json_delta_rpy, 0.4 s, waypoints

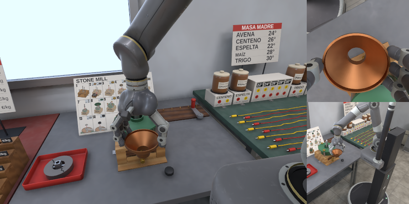R 361 303 189, 0 0 -100, 45 89 0, 110, tips 0 -70 175, 30 56 178, 0 63 177, -30 57 178. Base. Camera -80 323 533, 89 -13 -44, -16 -99 -3

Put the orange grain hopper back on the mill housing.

{"arm": {"position": {"x": 103.9, "y": 3.4, "z": 125.5}, "rotation": {"roll": 0.0, "pitch": 0.1, "yaw": 0.0}, "grip": 0.63, "thumb": {"thumb_x": 0.0, "thumb_y": 16.2, "thumb_z": 1.2}, "index": {"index_x": 0.0, "index_y": -6.6, "index_z": -0.1}, "middle": {"middle_x": 0.0, "middle_y": -13.7, "middle_z": 0.0}, "ring": {"ring_x": 0.0, "ring_y": -5.8, "ring_z": 0.0}}, "base": {"forward": -0.1, "left": 0.0, "turn_left": 0.0}}
